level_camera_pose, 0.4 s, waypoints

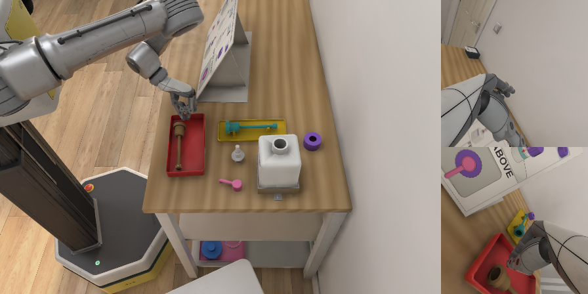R -182 861 756, 1 91 -42, 100 0 2, 0, tips 17 43 135, 18 56 136, 6 47 80, -11 43 71. L -101 478 1024, 73 34 -59, -56 -19 -81, 104, tips 9 10 133, 25 -112 135, 7 -113 135, -11 -113 131. Base. Camera 927, -6 81 58, 100 8 0
R455715439501591458600500502000t500500500i500500500m500500500r500500500 L475619506573534441444481419104t500500500i500500500m500500500r500500500 B500500500

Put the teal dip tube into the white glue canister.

R456707438501593464600496492012t498486500i498516500
